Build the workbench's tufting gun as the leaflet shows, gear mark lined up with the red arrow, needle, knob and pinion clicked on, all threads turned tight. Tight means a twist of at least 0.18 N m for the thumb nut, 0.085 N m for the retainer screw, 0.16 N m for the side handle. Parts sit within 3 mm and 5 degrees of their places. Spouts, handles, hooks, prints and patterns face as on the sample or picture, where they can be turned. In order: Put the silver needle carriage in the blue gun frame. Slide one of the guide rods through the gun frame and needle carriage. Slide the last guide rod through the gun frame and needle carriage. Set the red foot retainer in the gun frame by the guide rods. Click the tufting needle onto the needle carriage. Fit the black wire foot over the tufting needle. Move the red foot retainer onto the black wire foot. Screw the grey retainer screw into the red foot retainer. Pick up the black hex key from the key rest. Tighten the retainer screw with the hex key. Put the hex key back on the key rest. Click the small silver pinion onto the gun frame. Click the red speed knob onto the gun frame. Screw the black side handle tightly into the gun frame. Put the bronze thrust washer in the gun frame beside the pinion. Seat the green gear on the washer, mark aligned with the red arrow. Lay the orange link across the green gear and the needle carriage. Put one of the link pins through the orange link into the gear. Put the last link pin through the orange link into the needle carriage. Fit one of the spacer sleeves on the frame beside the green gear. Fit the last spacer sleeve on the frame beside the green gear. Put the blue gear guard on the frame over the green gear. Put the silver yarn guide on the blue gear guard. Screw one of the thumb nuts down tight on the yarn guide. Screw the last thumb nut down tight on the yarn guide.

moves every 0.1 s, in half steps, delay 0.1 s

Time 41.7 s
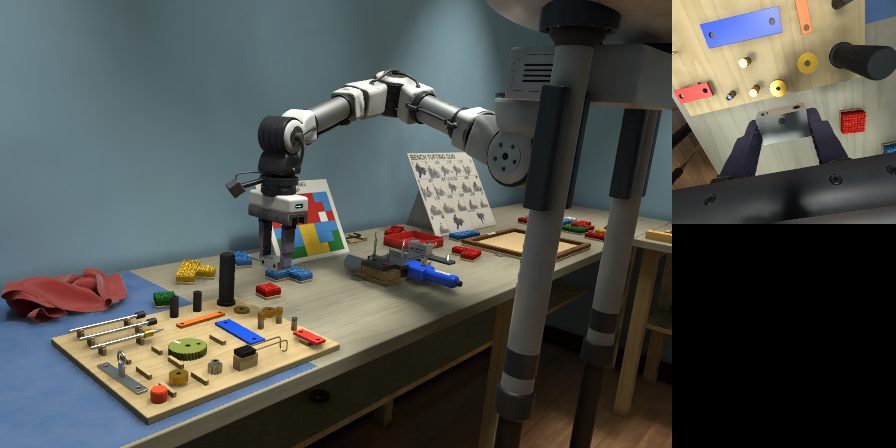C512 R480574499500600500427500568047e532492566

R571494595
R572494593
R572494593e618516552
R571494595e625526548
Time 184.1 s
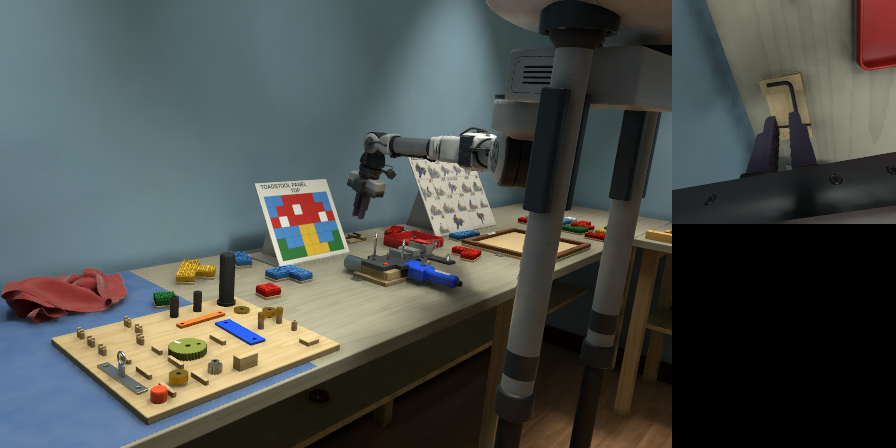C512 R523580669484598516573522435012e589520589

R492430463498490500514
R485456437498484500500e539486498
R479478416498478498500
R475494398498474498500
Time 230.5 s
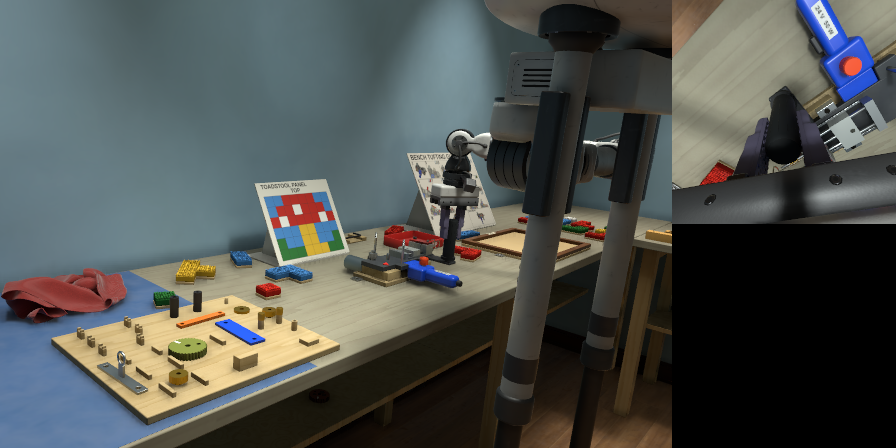C512 R577576587500600500404500471028e660518551

R500500500500612500500
R500502500500612500500e499502504
R498502500498612500500
R498502500498612500500
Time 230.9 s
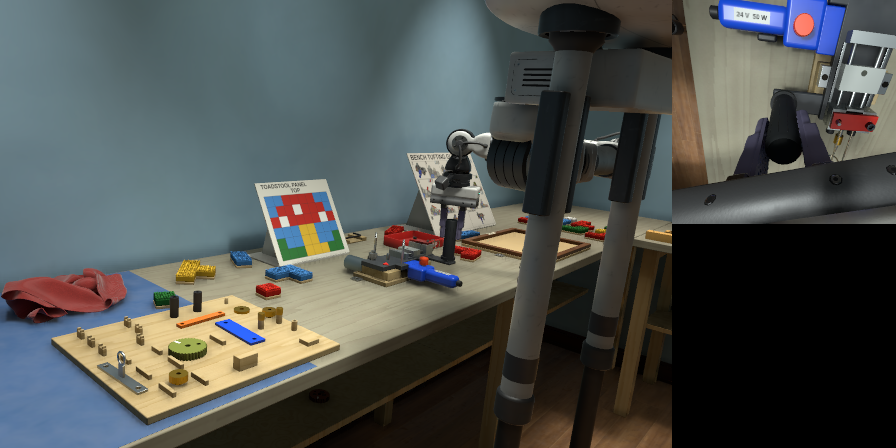C512 R577576587500600500412500548028e661518551

R498502500498612500500e500500502
R498502500498612500500
R498502500498612500500e497502503
R498502502498612500500
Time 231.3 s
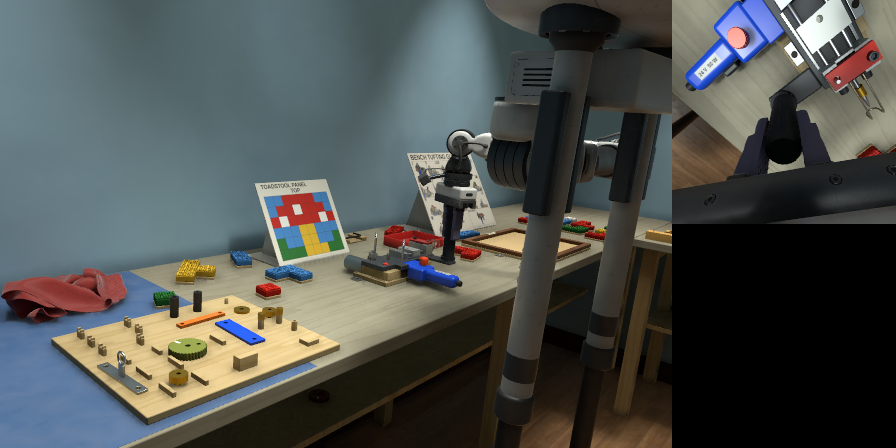C512 R577576587500600500472500596028e661518551

R498502502498612500500e499502504
R498502502498612500500
R498502502498612500500e499502504
R498502502498612500500
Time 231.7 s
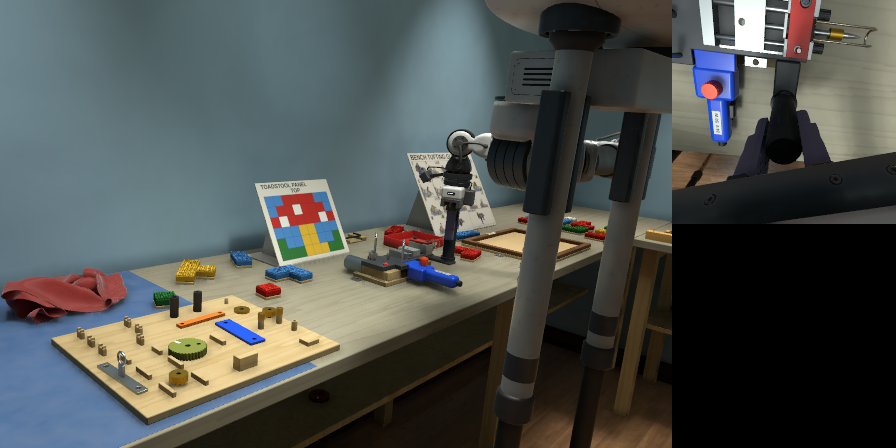C512 R577576587500600500548500588028e661518551

R498502502498612500500e499502504
R498502502498612500500
R498502502498612500500e497504503
R500502502500612500500
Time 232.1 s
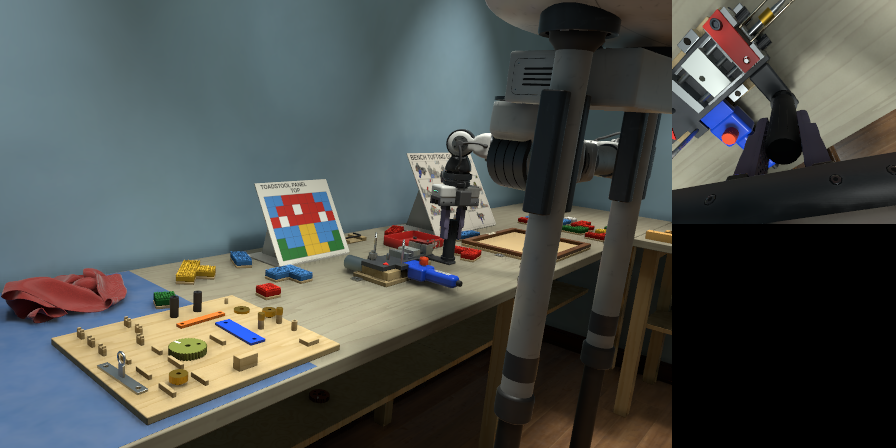C512 R577576587500600500596500528028e661518551

R500502502498612500500
R500502502498612500500e497502503
R500502502498612500500
R500502502498614500500
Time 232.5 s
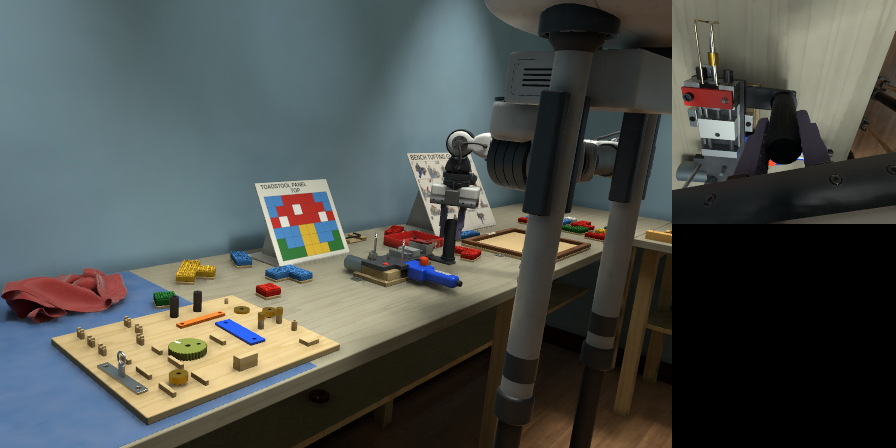C512 R577576587500600500588500452028e660518551

R500502502498614500500e500502502
R500502502498606500510
R500502502500568500507
hold
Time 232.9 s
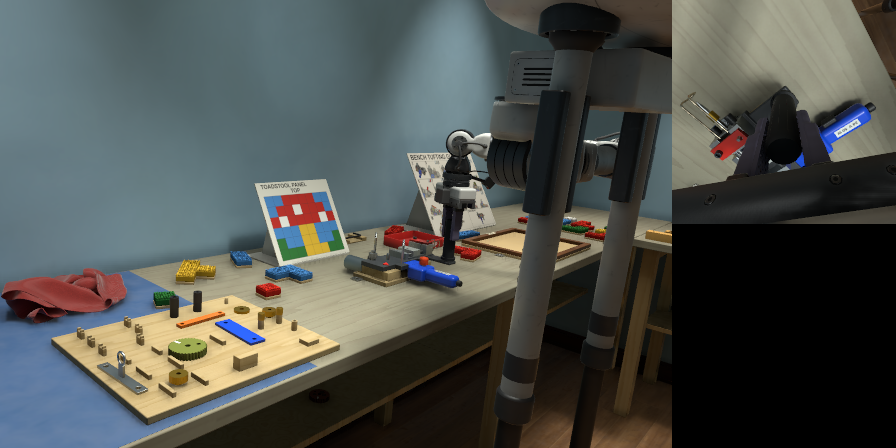C512 R577576587500600500528500404028e660518551

R500500500498504500500
R500500500498492500500
R500500500500456500500
R500500500500416500500
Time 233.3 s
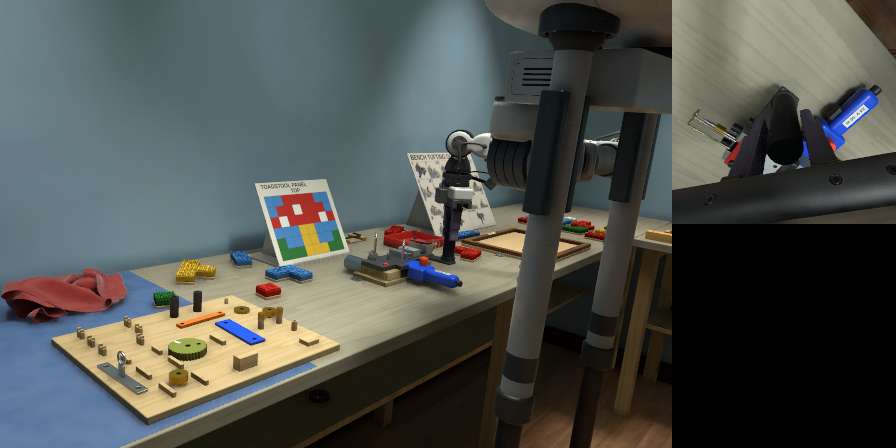C512 R577576587500600500518500402035e660518551

R500500500500394500500e502504500
R500500500500388500500
R500500500500388502500
R500500500500388502500
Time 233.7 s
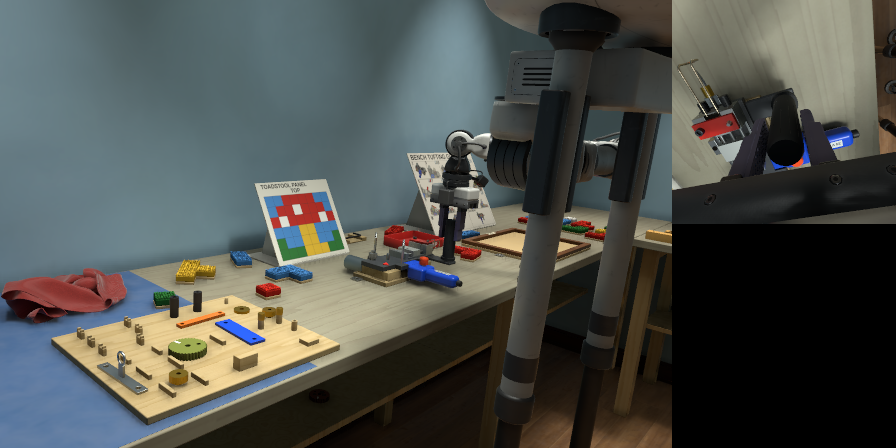C512 R577576587500600500575500434035e660518551

R500500500500388500500
R500500500500388500500e502502500
R500500500500388500500
R500500500500388502500
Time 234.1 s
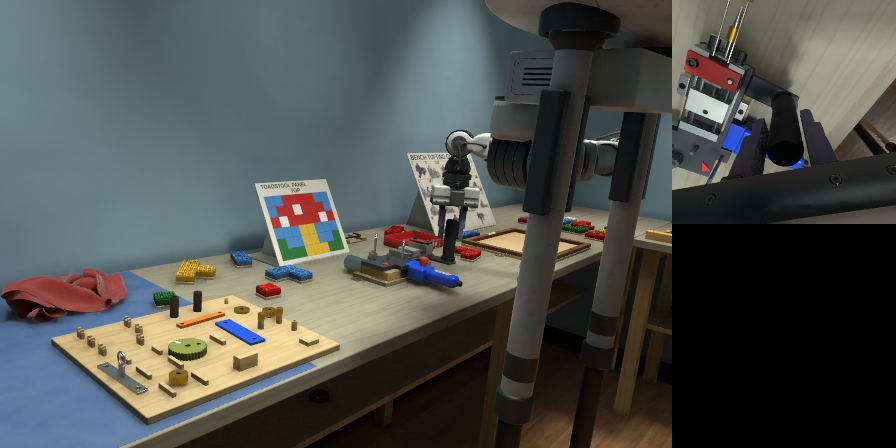C512 R577576587500600500600500507035e660518551

R500500500500388500500
R500500500500388500500
R500500500500388500500e502506500
R500500500500388502500
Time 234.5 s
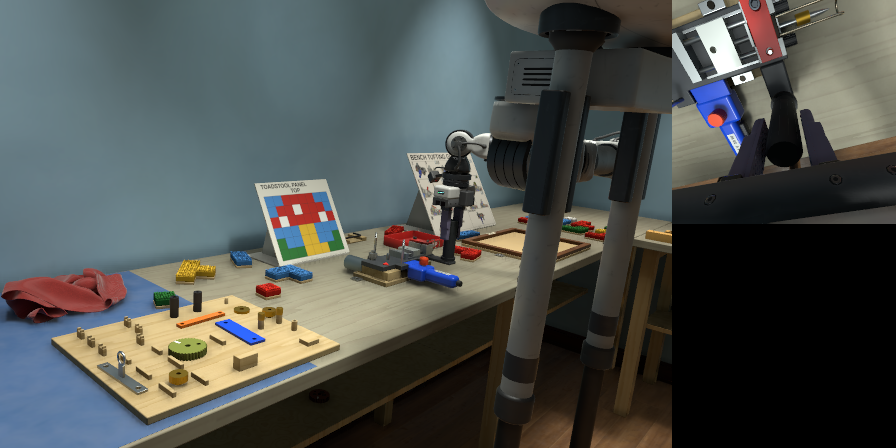C512 R577576587500600500566500575035e660518552

R500500500500388502500
R500500500500388502500
R500500500500388500500
R500500500500388500500
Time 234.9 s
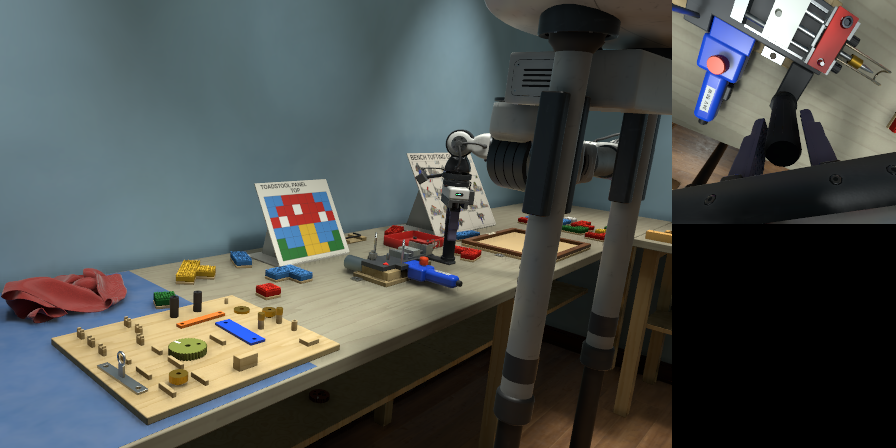C512 R577576587500600500493500600035e660519551

R500500500500388500500
R500500500500388502500
R500500500500388502500
R500500500500390500500
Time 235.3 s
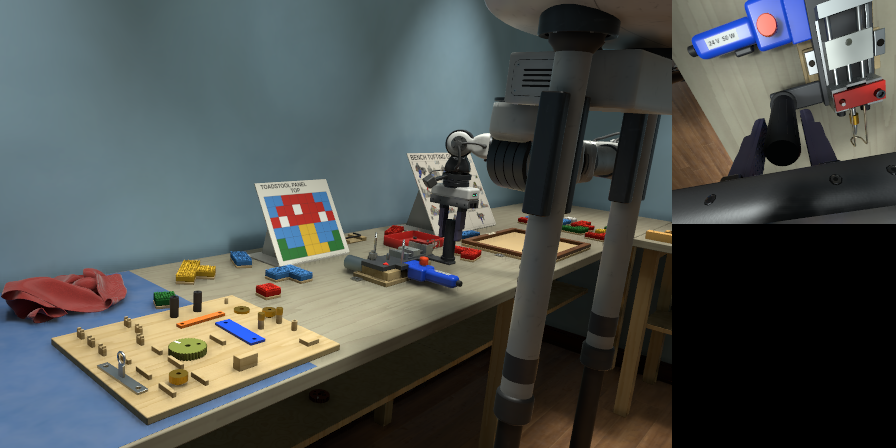C512 R577576587500600500424500565035e660518551

R500500500500390500500
R500500500500388500500
R500500500500388502500
R500500500500388500500e502508500
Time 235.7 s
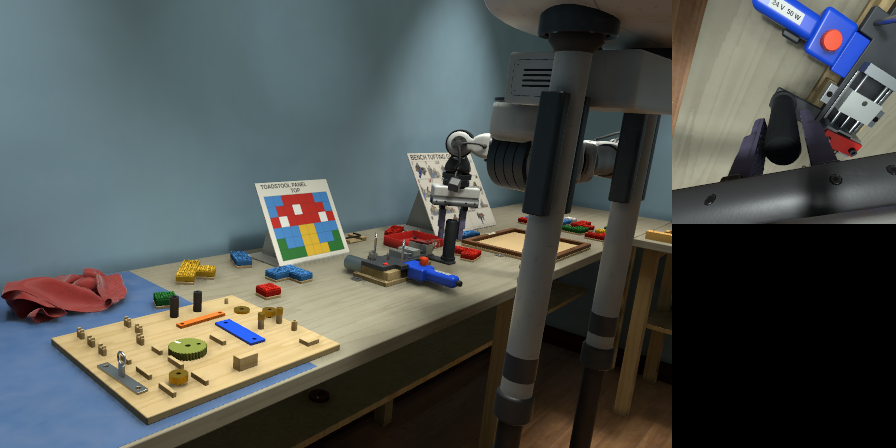C512 R577576587500600500400500493035e660518551

R500500500500388500500
R500500500500394500500
R500500500500432500500
R500500500500472500500
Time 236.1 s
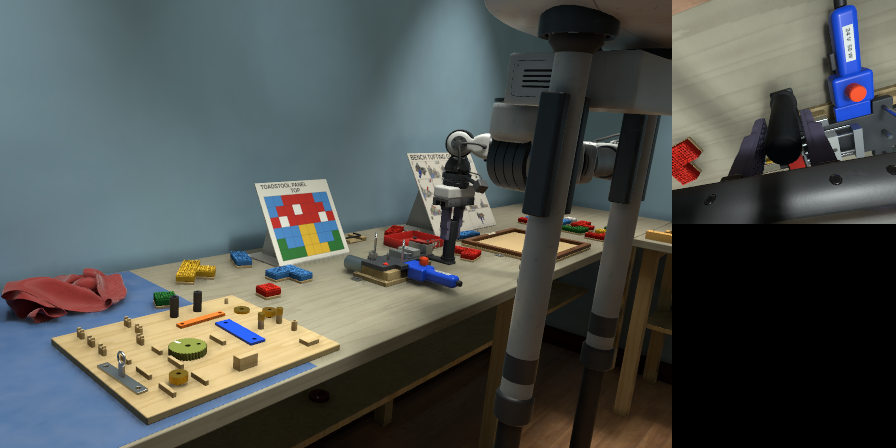C512 R577576587500600500434500425035e660519551

hold
R500500500500500500465
hold
hold
hold
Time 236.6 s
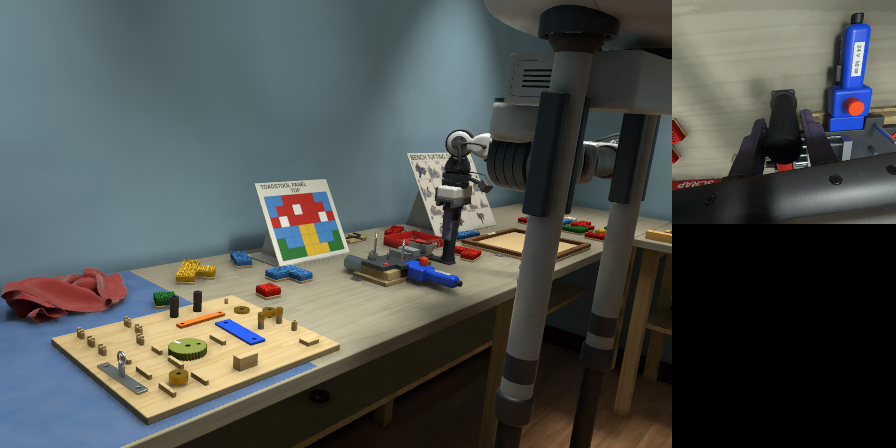C512 R577576587500600500444500417035e660519552

hold
hold
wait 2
R500500500500544500500
R500500500500588500500
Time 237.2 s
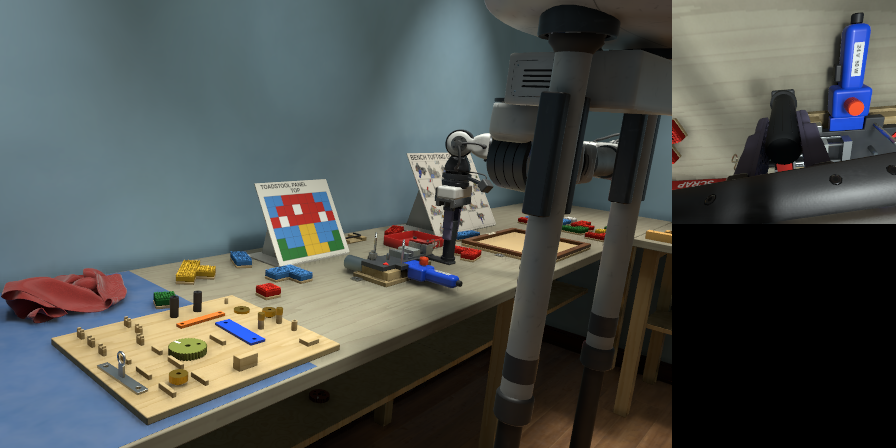C512 R577576587500600500444500417028e660519552

R500500500500610500500e502500500
R500500500500612500500
R500500500500612500500
R500500500500612500500e500502500
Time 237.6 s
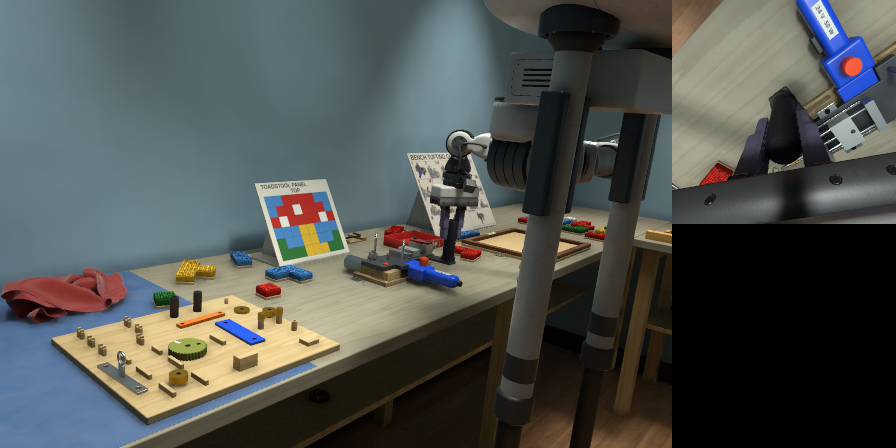C512 R577576587500600500404500471028e660518551

R500500500500612500500
R500500500500612500500
R498500500500612500500e500500502
R498500500500612498500
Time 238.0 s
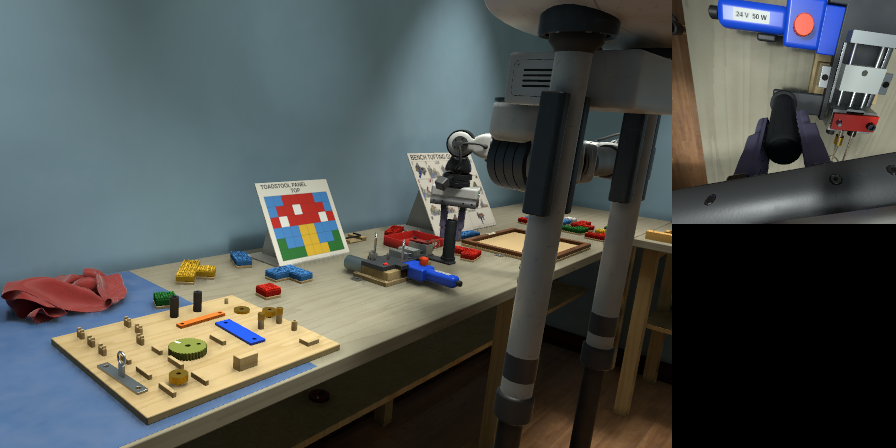C512 R577576587500600500412500548028e661518551

R498500500498612500500
R498500500498612500500e499502504
R498500500498612498500
R498500502498612500500e497504505
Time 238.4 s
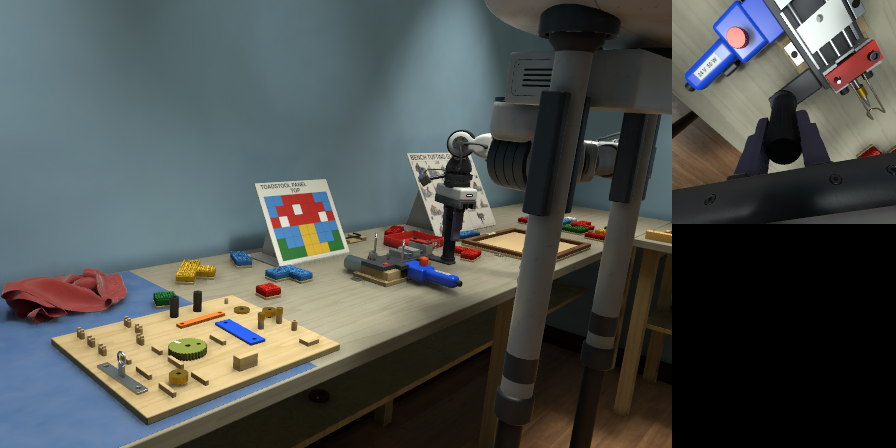C512 R577576587500600500472499596028e661518551

R498500502498612500500
R498500502498612500500
R498500502498612500500e497500505
R498500502498612500500
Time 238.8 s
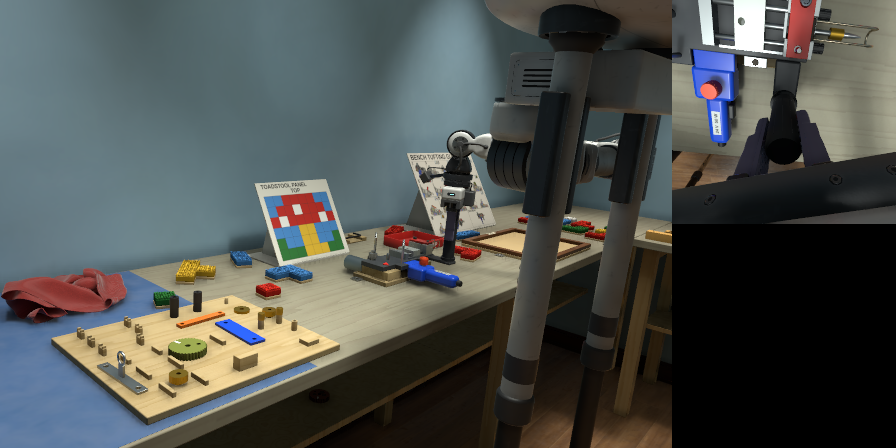C512 R577576587500600501548500588028e661518551

R498500502498612500500
R497500503498612500500e497502505
R497500503498612500500
R497500503498614500500
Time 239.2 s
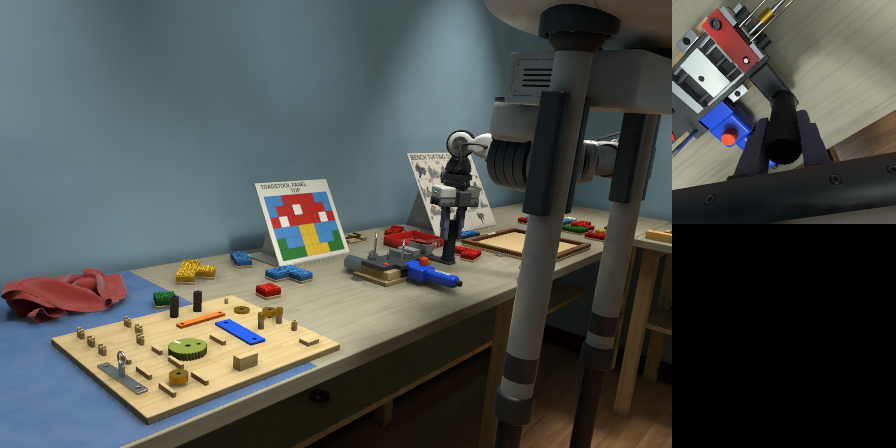C512 R577576586500600501596500528028e661518551

R499500504498614500500e499502504
R499500504498612500500
R499500504498612500500
R500500502498612500500e500502502
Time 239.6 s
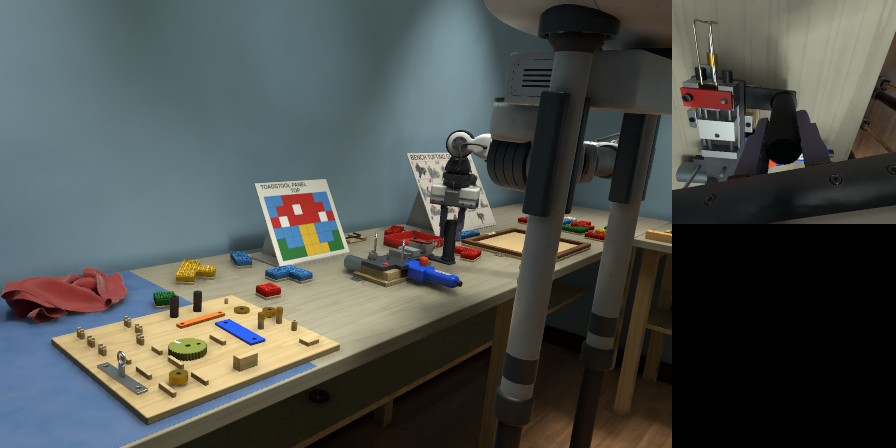C512 R577576587500600500587500451028e660519551

R500502502500612500500
R502502502498604500510
R502500502498568500507
R502500502500530500500e500506500
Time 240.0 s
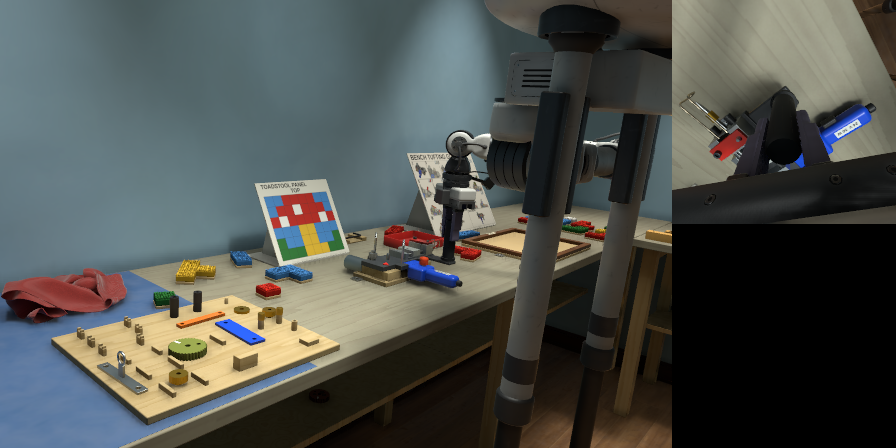C512 R577576587500600500529500404028e660518551

hold
R500500500500492500500
R500500500498454500500
R500502500498416500500
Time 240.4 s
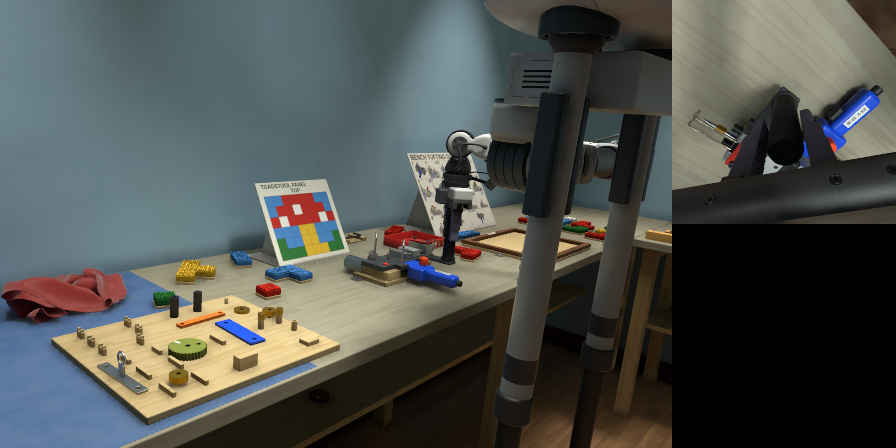C512 R577576587500600500518500402035e660519551

R500502500500394500500
R498500498500388502500
R500498498500388502500
R500500500500388500500
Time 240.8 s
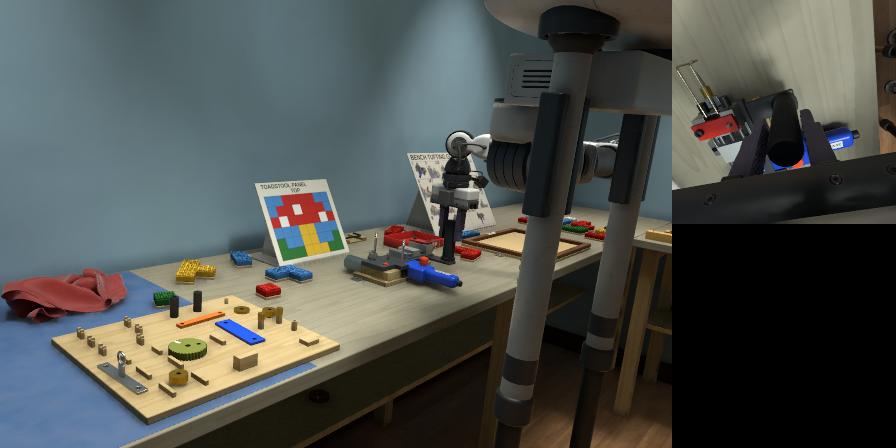C512 R577577587500600500575500434035e660519551

R500500500502388500500
R500500500500388500500
R500500500500388502500
R500500502500388502500
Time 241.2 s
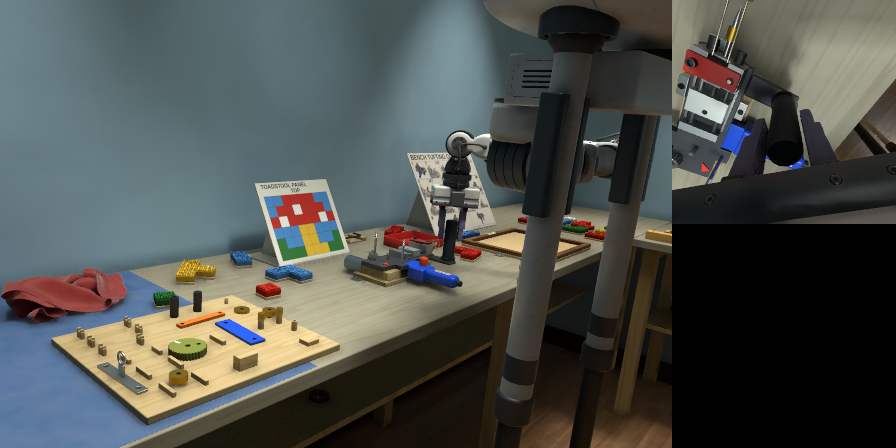C512 R577577587500600500600500506035e660518551

R500500500500388502500
R500500500500388500500
R500500500500388500500
R500500500500388500500
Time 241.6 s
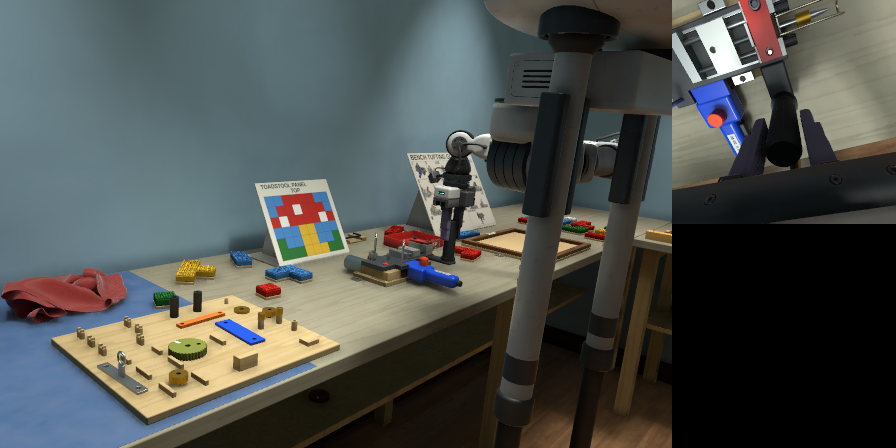C512 R577577587500600500566500575035e660518551

R500500500500388502500
R500500500500388502500
R500500500500388502500
R500500500502388500500
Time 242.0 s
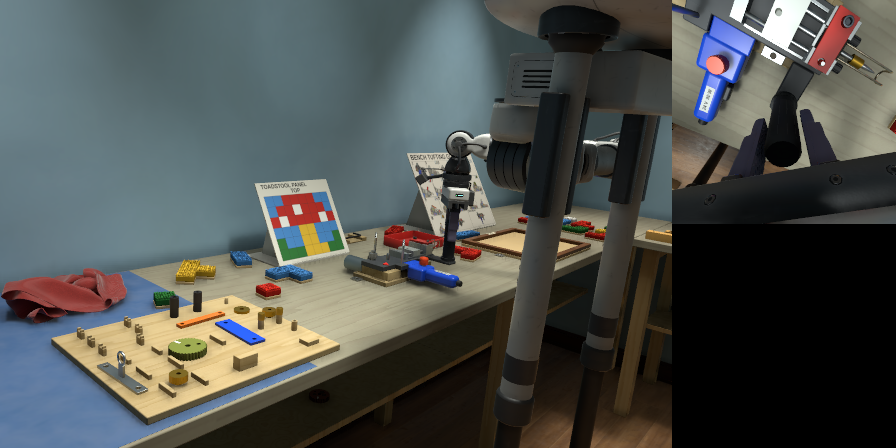C512 R577577587500600499493501600035e660518551

R500500500502388500500e502506500
R500500500500388500500
R500500500500388500500
R500500500500388500500
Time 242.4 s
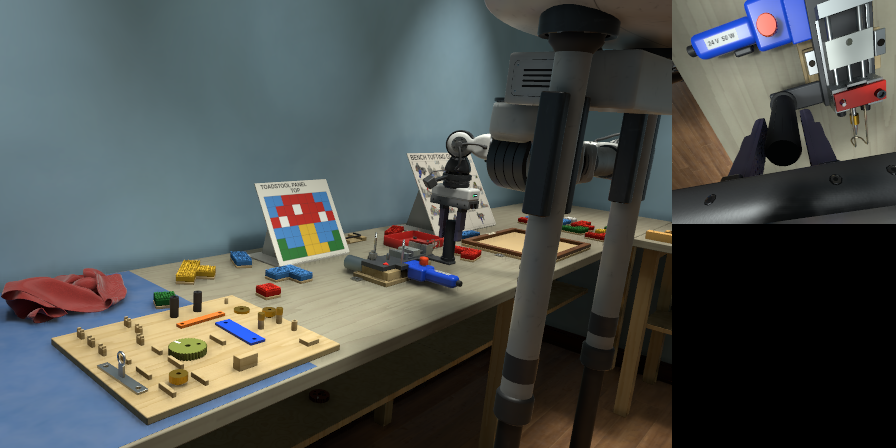C512 R577577587500600500424500565035e660519551

R500500500500388500500
R500500500500390500500
R500500500500390500500
R500500500500388500500
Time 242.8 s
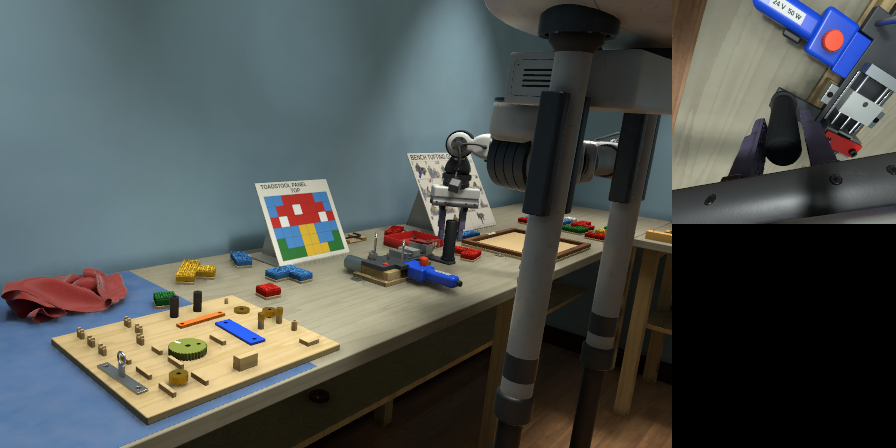C512 R577577587500600500400500492035e660518551

R500500500500388500500e502504500
R500500500500394500500
R500500500500432500500
R500500500500472500500
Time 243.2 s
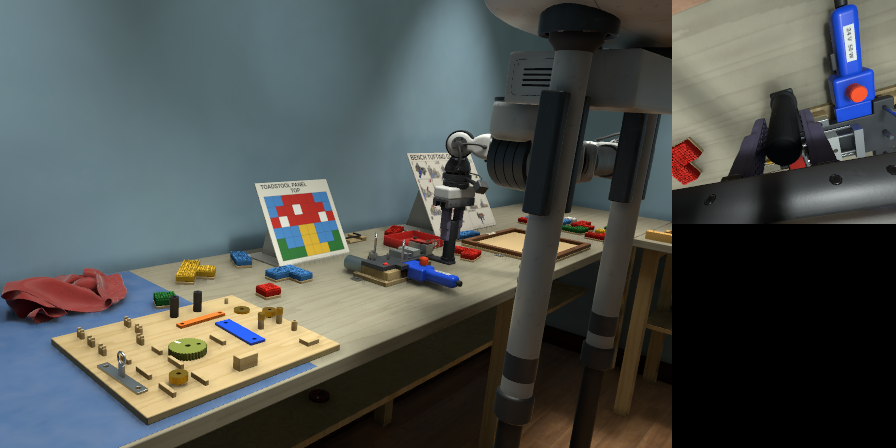C512 R577577587500600500434500425035e660518551

hold
R500500500500500500465
hold
hold
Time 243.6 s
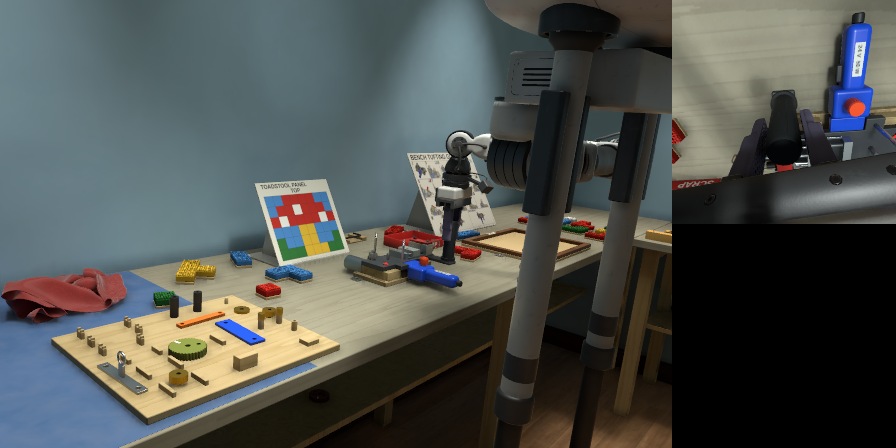C512 R577577587500600500444500417035e660518551

hold
hold
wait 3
R500500500500544500500
R500500500500588500500e502502500
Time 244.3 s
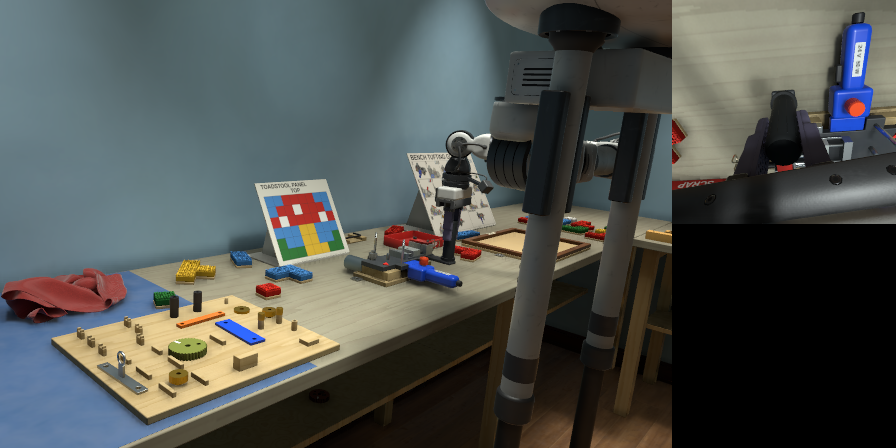C512 R577577587500600500444500417028e660518551

R500500500500610500500
R500500500500612500500
R500500500500612500500e502502500
R500500500500612500500
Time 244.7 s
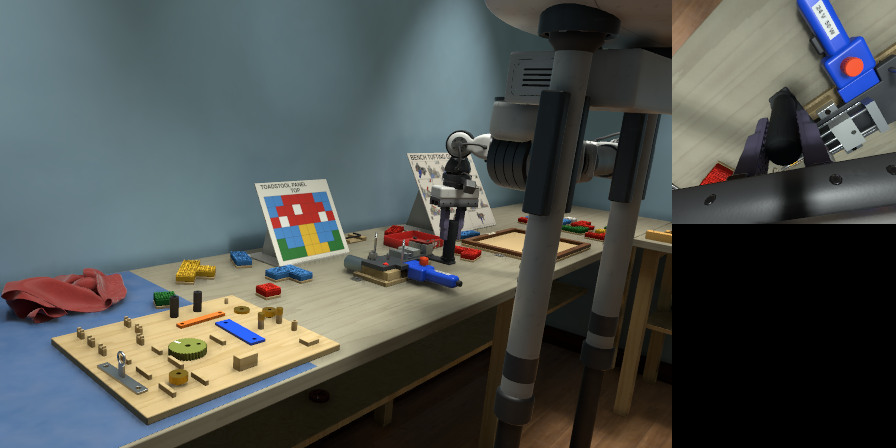C512 R577577587500600500404500471028e660518551

R500500500500612500500
R500500500500612500500e500502502
R498500500500612500500
R498500500500612500500
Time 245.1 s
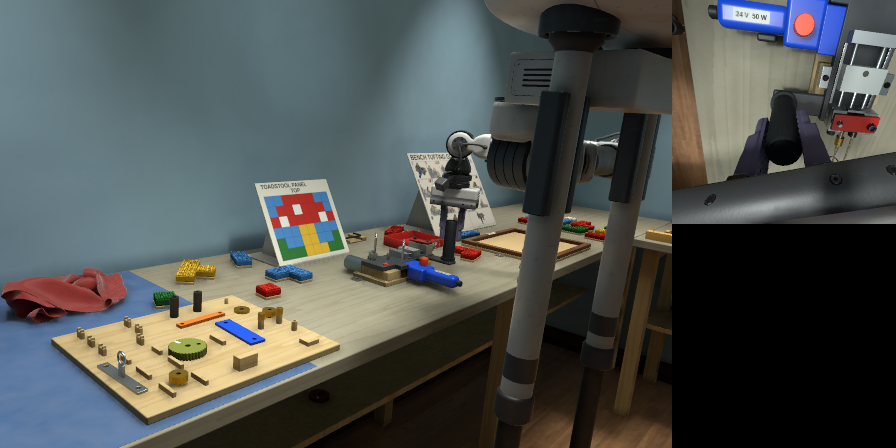C512 R577577587500600500412500548028e660518551

R498500500500612500500e500500502
R498500500500612500500
R498500502498612500500
R498500502498612500500e499502504
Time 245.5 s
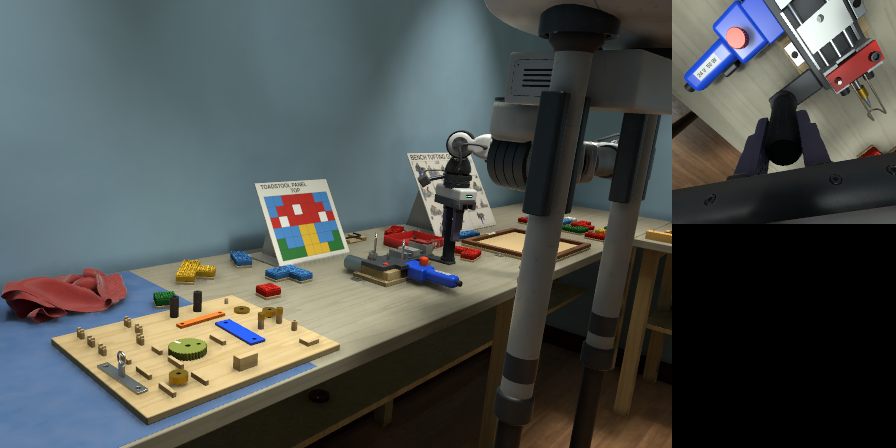C512 R577577587500600500472500596028e661519551

R498500502498612500500
R498500502498612500500
R498500502498612500500
R498500502498612500500
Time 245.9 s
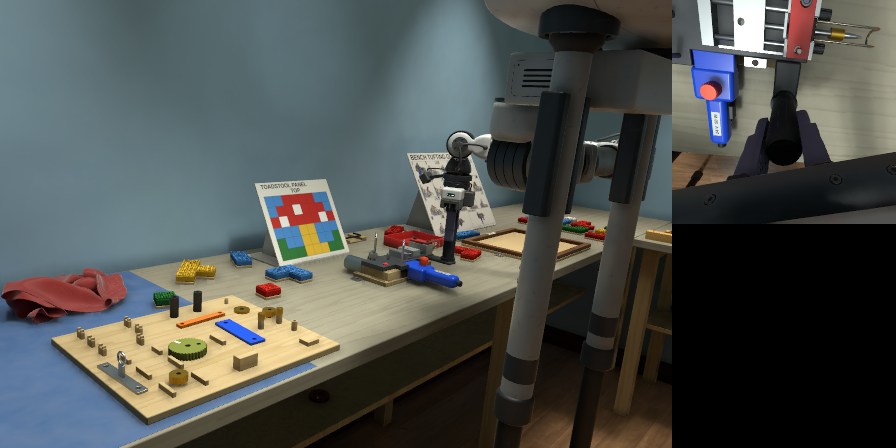C512 R577577587500600500548500588028e661518551

R498500502500612500500
R498500502498612500500
R500500502498612500500
R500500502498612500500
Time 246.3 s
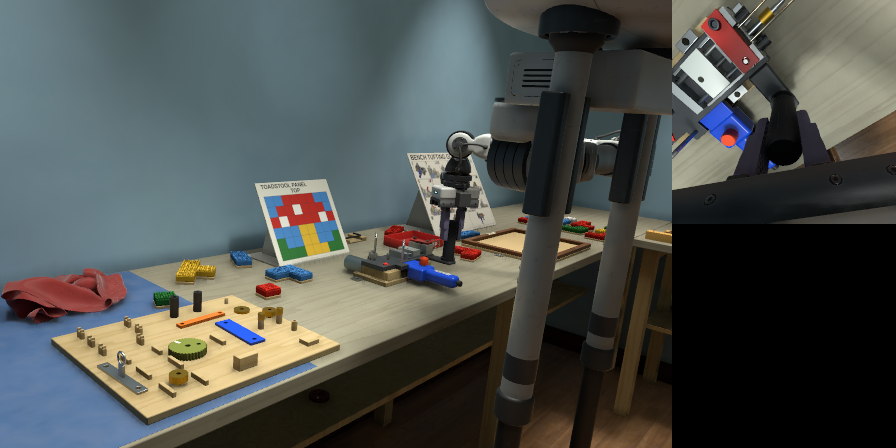C512 R577577587500600500596500528028e661517551

R500500502498612500500
R500500502498612500500
R500500502498612500500
R500500502498612500500
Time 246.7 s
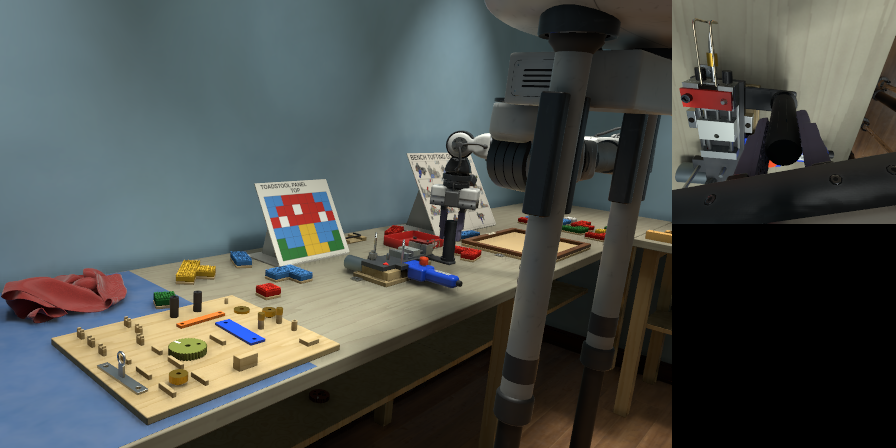C512 R577577587500600500588500452028e660515551

R500500502498612500500
R500500502498606500510
R500500502498570500507
Re502554500
